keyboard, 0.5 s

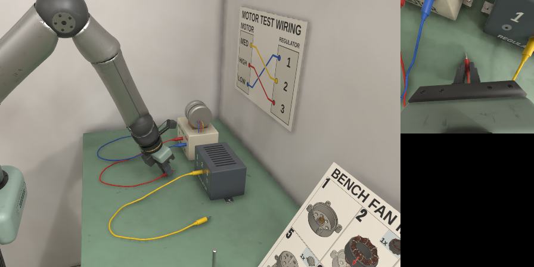R -97 589 938, 30 91 30, 70 0 -72, 11. Camera 606, 1 43 90, 100 -2 0

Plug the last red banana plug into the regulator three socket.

> d6 r66 s9 e1 x11
